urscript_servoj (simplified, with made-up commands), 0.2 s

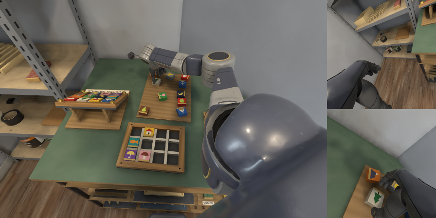R joints 47 82 -98 49 53 -64 74, 634 -502 48, 0 0 -100, 50 -86 0, 55, tips 15 12 125, 24 82 126, 6 82 126, -9 41 66, -21 39 59. L joints 88 63 -54 126 69 -99 20, 373 341 204, 0 0 -100, -100 0 0, 96, tips 15 12 123, 21 -106 124, 4 -106 125, -13 -107 122, -28 -104 102. Torso joints 580. Base. Head -43 49. Camera 90 -53 589, 48 -45 -76, -68 -73 0
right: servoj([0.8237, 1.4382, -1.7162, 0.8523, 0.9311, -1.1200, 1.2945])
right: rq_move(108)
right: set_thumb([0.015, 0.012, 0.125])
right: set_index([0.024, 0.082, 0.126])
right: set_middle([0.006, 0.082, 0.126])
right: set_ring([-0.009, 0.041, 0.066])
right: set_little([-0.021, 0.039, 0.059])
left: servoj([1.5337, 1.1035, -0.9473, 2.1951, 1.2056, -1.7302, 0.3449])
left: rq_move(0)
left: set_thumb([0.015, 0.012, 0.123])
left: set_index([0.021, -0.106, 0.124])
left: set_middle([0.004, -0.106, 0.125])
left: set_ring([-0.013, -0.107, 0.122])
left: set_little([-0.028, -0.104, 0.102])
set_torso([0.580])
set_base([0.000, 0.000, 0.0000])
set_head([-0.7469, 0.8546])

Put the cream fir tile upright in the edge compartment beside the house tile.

right: servoj([0.8109, 1.4144, -1.7167, 0.8239, 0.9229, -1.1095, 1.2961])
right: rq_move(131)
right: set_thumb([0.015, 0.016, 0.125])
right: set_index([0.024, 0.079, 0.126])
right: set_middle([0.006, 0.078, 0.126])
right: set_ring([-0.009, 0.041, 0.065])
set_base([0.000, 0.000, 0.0003])
set_head([-0.7445, 0.8551])
